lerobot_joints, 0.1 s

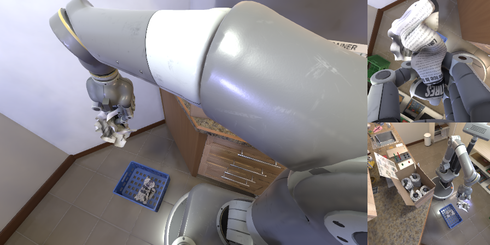R joints -90 2 -22 96 -22 80 112, 251 481 1086, 9 23 -97, 40 -90 -17, 0, tips 0 -22 173, 30 -4 175, 0 1 177, -30 -7 173. Torso joints 600. Base. Camera 11 178 1460, 57 17 -81, 29 -96 0
{"j1.pos": -90.0, "j2.pos": 2.4, "j3.pos": -22.3, "j4.pos": 96.1, "j5.pos": -21.7, "j6.pos": 79.7, "j7.pos": 111.9, "grip.pos": 0, "thumb_x.pos": 0.0, "thumb_y.pos": -21.9, "thumb_z.pos": 173.3, "index_x.pos": 30.3, "index_y.pos": -4.1, "index_z.pos": 175.2, "middle_x.pos": 0.0, "middle_y.pos": 0.7, "middle_z.pos": 176.8, "ring_x.pos": -30.3, "ring_y.pos": -7.3, "ring_z.pos": 173.4, "t1.pos": 600.3, "forward.pos": 0.0, "left.pos": 0.0, "turn_left.pos": 0.0}

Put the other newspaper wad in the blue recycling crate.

{"j1.pos": -89.3, "j2.pos": 4.2, "j3.pos": -20.8, "j4.pos": 102.8, "j5.pos": -16.9, "j6.pos": 69.5, "j7.pos": 113.7, "grip.pos": 0, "thumb_x.pos": 0.0, "thumb_y.pos": -11.7, "thumb_z.pos": 169.4, "index_x.pos": 30.3, "index_y.pos": -6.7, "index_z.pos": 173.5, "middle_x.pos": 0.0, "middle_y.pos": -8.2, "middle_z.pos": 173.5, "ring_x.pos": -30.3, "ring_y.pos": -7.7, "ring_z.pos": 173.3, "t1.pos": 600.2, "forward.pos": 0.0, "left.pos": 0.0, "turn_left.pos": 0.0}
